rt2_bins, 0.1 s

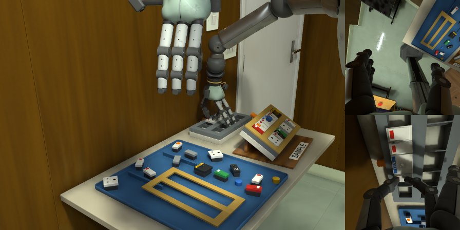R 514 -562 65, 7 -3 -100, -91 40 -8, 10, tips 0 -16 144, 23 97 134, 0 11 143, -23 98 133. L 417 247 456, 0 0 -100, 0 -100 0, 126, tips 0 76 145, 23 -74 147, 0 -74 147, -23 -74 147. Base. Camera 279 814 598, 27 -90 -35, -96 -28 -2

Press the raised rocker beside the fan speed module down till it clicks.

0 129 128 129 128 128 128 255 128 127 128 128 128 128 128 128 128 128 127 129 128 128 128 128 128 128 0 128 128 128 128 128 128 128 128 128 128 128 128 128 128 128
